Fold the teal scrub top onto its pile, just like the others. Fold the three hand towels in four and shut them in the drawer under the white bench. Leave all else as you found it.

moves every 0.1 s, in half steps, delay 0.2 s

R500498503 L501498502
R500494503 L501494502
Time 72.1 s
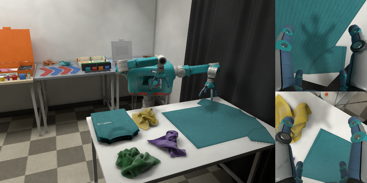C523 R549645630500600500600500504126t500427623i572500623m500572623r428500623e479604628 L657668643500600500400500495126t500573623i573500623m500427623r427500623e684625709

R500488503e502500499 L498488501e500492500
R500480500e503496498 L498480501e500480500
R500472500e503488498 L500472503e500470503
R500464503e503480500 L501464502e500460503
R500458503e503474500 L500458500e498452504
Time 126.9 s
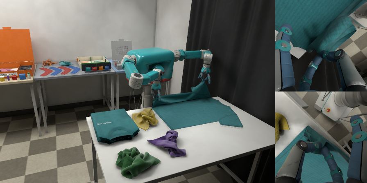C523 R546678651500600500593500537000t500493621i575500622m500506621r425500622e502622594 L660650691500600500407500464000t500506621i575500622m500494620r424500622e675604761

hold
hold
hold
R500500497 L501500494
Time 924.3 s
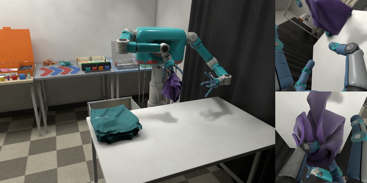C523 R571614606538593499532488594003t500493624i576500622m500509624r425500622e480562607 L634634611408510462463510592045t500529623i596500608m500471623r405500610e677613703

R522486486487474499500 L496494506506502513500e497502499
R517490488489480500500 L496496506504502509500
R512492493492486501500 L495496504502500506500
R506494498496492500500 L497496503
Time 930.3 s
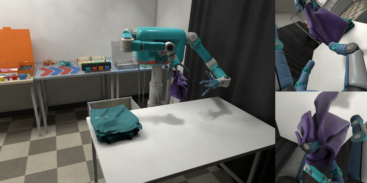C523 R578611601538592497507500600003t500493624i576500622m500509624r425500622e486560607 L632632613407500464464501593045t500529623i596500608m500471623r405500610e675615703

hold
hold
hold
R499496502499496502500
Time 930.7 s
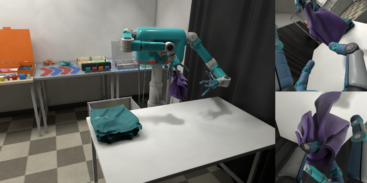C523 R578611601538592497507500600003t500493624i576500622m500509624r425500622e486560607 L632632613407500464464501593045t500529623i596500608m500471623r405500610e675615703

R501496503497490501500
R501496503496484501500
R501496503495480503500
R501496503492476504500
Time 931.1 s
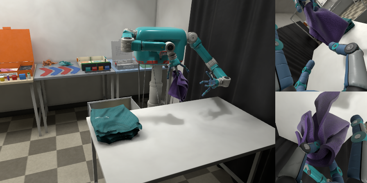C523 R578611602537593498501502600003t500493624i576500622m500509624r425500622e486560607 L632632613407500464464501593045t500529623i596500608m500471623r405500610e675615703

R501496503492472504500
R501496503492472504500
R501494503492472504500
R503494503492472504500
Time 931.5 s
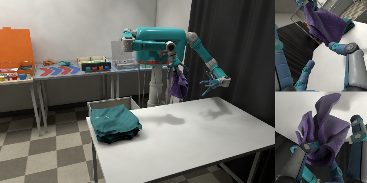C523 R578611602535594500484506599003t500493624i576500622m500509624r425500622e488559607 L632632613407500464464501593045t500529623i596500608m500471623r405500610e675615703

R503494503492472504500
R502494501493472502500
R501494503493470502500
R501496503492470504500e508492501
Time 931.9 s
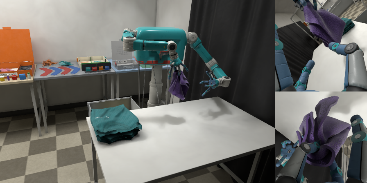C523 R579610602532595502464510593003t500493624i576500622m500509624r425500622e490558607 L632632613407500464464501593045t500529623i596500608m500471623r405500610e675615703

R501496503492472504500
R501496503492472504500
R501494503492472504500
R502494501491472503500
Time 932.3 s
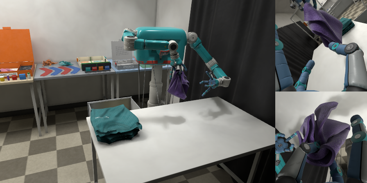C523 R579610602529595504445513583003t500493624i576500622m500509624r425500622e492557607 L632632613407500464464501593045t500529623i596500608m500471623r405500610e675615703

R503494503491472503500
R503494503492472504500
R503494503492470504500
R501496503493470502500
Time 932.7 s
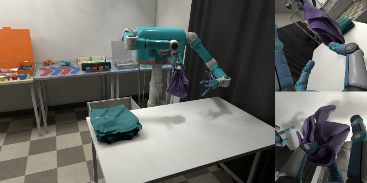C523 R580609602525597504427516567003t500493624i576500622m500509624r425500622e494556608 L632632613407500464464501593045t500529623i596500608m500471623r405500610e675615703

R501496503493472502500
R501496503494476504500
R501494503494478504500
R501496503495482503500
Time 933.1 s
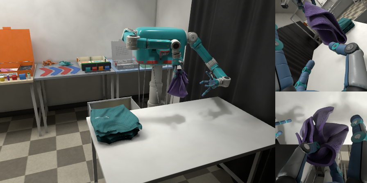C523 R580609602523597504416518551003t500493624i576500622m500509624r425500622e497556608 L632632613407500464464501593045t500529623i596500608m500471623r405500610e675615703

R499496502496488501500
R499496502
hold
hold
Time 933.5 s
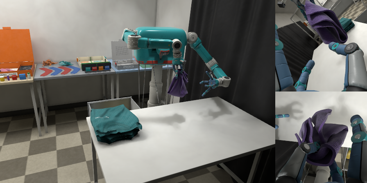C523 R580608602521598504411518541003t500493624i576500622m500509624r425500622e497555608 L632632613407500464464501593045t500529623i596500608m500471623r405500610e675615703

hold
hold
hold
hold
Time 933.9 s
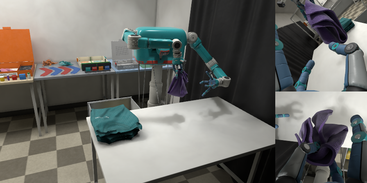C523 R580608602521598504411518541003t500493624i576500622m500509624r425500622e497555608 L632632613407500464464501593045t500529623i596500608m500471623r405500610e675615703

hold
hold
hold
hold
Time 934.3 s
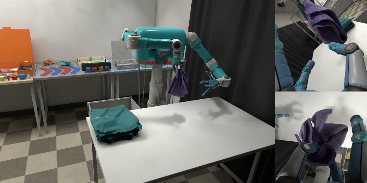C523 R580608602521598504411518541003t500493624i576500622m500509624r425500622e497555608 L632632613407500464464501593045t500529623i596500608m500471623r405500610e675615703

hold
hold
hold
hold
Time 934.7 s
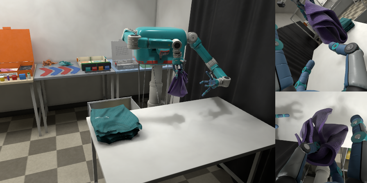C523 R580608602521598504411518541003t500493624i576500622m500509624r425500622e497555608 L632632613407500464464501593045t500529623i596500608m500471623r405500610e675615703

hold
hold
hold
hold
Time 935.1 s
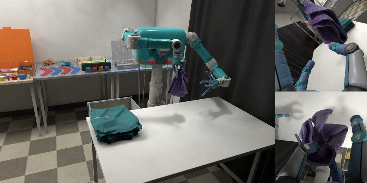C523 R580608602521598504411518541003t500493624i576500622m500509624r425500622e497555608 L632632613407500464464501593045t500529623i596500608m500471623r405500610e675615703

R501502498
R502508494499500502500
R503514491e510498501
R504520487499502504500e514500503
R506524483499504504500e516508503
